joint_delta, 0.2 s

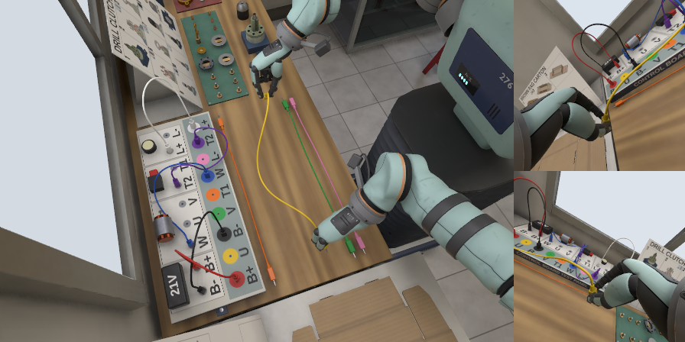R joints 103 78 -81 125 84 -75 117, 530 -163 191, 9 27 -96, 98 -17 4, 1, tips 13 30 105, 14 49 107, 6 37 55. L joints 106 64 -95 125 81 -97 139, 523 168 121, 10 3 -99, -95 -30 -10, 2, tips 13 -29 104, 13 -49 106, 6 -37 55. Torso joints 182. Base. Camera 678 289 746, -11 -44 -89, -95 30 -3

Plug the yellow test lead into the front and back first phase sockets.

R500500500500500499500499t502510497i501492497m500500500 L502561539527490550507498t501494498i501507498m500500500 B500500500
